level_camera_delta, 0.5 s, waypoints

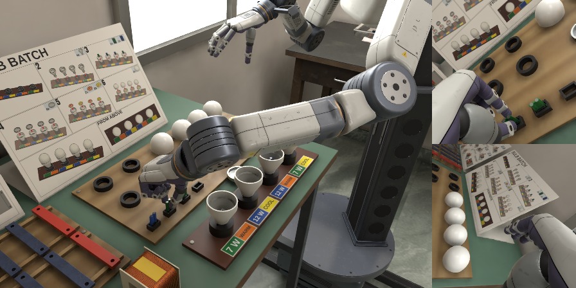R 52 371 1031, -30 94 -15, -84 -34 -43, 96, tips 15 -12 123, 21 106 124, 4 106 125, -13 107 122, -28 104 102. L -88 496 549, -6 100 4, 81 7 -58, 0, tips 15 -36 125, 16 -56 126, 6 -44 74, -10 -40 66, -21 -39 60. Base. Camera 1358, 1 55 84, 100 -1 0

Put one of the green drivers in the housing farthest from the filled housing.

R500500500t500500500 L500489500500500500500t501486495i502513495m500500497r500500497l501500497 B500500500
